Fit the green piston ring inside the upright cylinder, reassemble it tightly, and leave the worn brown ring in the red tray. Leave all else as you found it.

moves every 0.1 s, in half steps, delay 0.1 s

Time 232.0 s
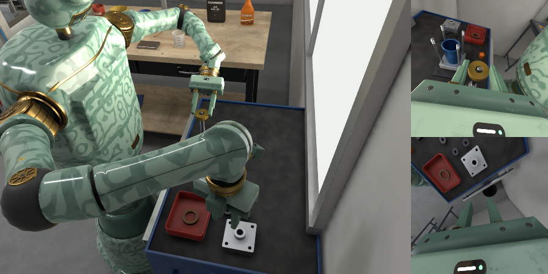C545 R504643325500600500585500448032e434595308 L489666434481547414402500522046e469633547

R497502520500498500500 L498516500
R494506544500496500500 L498534500
R488510575500492500500 L498554502
R485512601500488500500 L500564502e500522492
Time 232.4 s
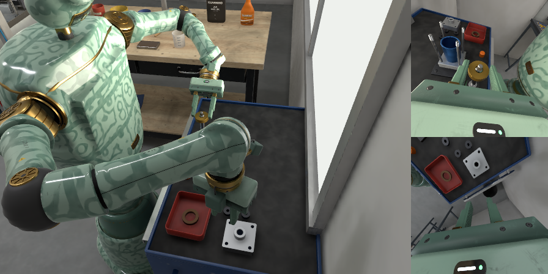C545 R504644330500600500586499450032e435595309 L489670434481547414402500522046e469636546

R482514619500486500500 L500570500
R481516627502486500500 L500566500
R481516629502484502500 L500554502
R481516629502484502500 L500538502
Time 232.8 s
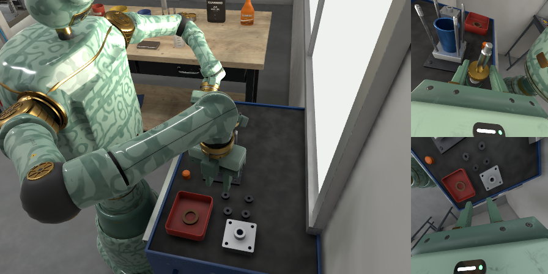C545 R500648355501600500591499459032e443596314 L489685434481547414402500522046e469641544

R481516629500486500500 L498526500
R481516631500486500500 L498518500
R481516631502484500500 L498510502
R481518631502484500500
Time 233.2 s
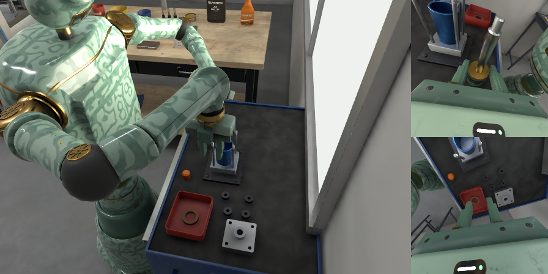C545 R497651382500600499595500469032e455597327 L489690434481547414402500522046e468643544

R483520629502486500500
R483520631502486500500
R483524631502484500500
R483526627502484498500
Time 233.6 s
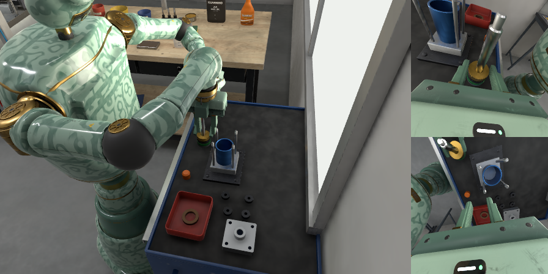C545 R493656409500600499598500479032e465600346 L489690434481547414402500522046e468643544

R484532619502486498500
R486536605502488500500
R490538576500490500500
R496532544
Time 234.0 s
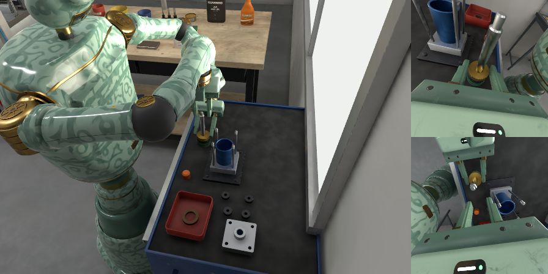C545 R490663433499600500599501489032e470604365 L489690434481547414402500522046e468643544

R497520516502498498500
hold
hold
hold
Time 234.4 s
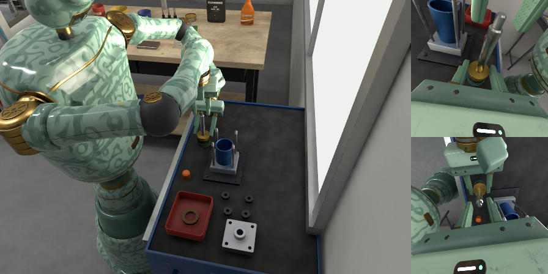C545 R490666436500600500600500491032e470606367 L489690434481547414402500522046e468643544

R500508500
R500518498
R500530498
R498536500
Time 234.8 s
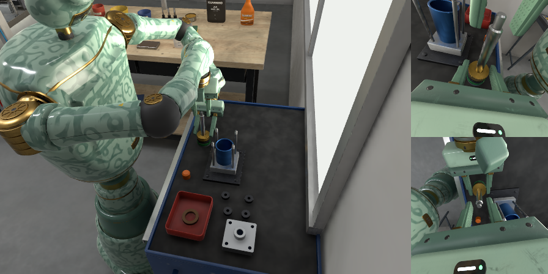C545 R490669436500600500600500490032e471609366 L489690434481547414402500522046e468643544

R498532502
R498524500
R500512500
hold
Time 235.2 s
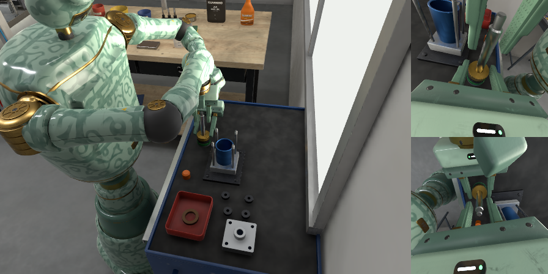C545 R490675436500600500600500491032e471612367 L489690434481547414402500522046e468643544

hold
R498498500500500500475
hold
hold
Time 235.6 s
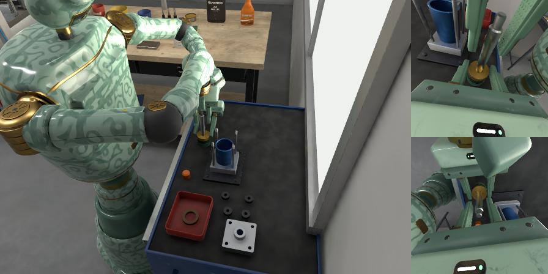C545 R490675436500600500600500491015e471612367 L489690434481547414402500522046e468643544

hold
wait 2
R500498500500484500500
R500498500500462500500 L500502500
R500498500500426500500
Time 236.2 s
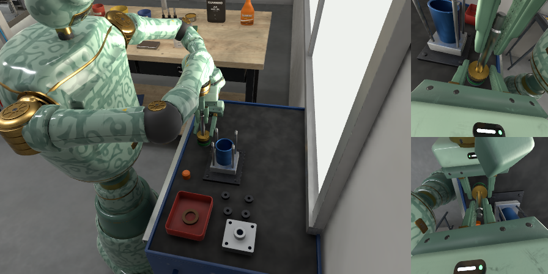C545 R490675436500600500600500498015e471611367 L489690434481547414402500522046e468643544

R500498500500396500500
R500498500500380500500
R500500500500374500500
R500500500500374500500
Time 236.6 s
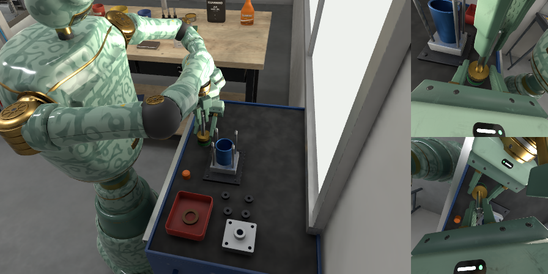C545 R490675436500600500575500566015e470607368 L489690434481547414402500522046e468643544

R500500500500374500500
R500500500500374500500
R500500500500376500500
R500500500500376500500
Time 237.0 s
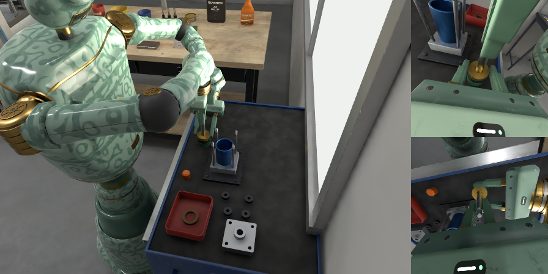C545 R490675436500600500495500600015e470603369 L489690434481547414402500522046e468644544

R498500500500374500500
R498500500500374500500
R500500500500374500500
R500500500500376500500
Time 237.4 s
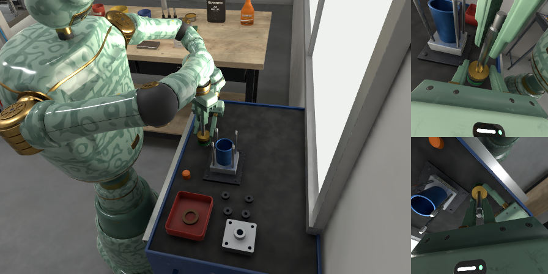C545 R490675436500600500419500558015e469600370 L489690434481547414402500522046e468644544

R500500500500374500500
R500500500500374500500
R500500500500374502500
R500500500500376502500
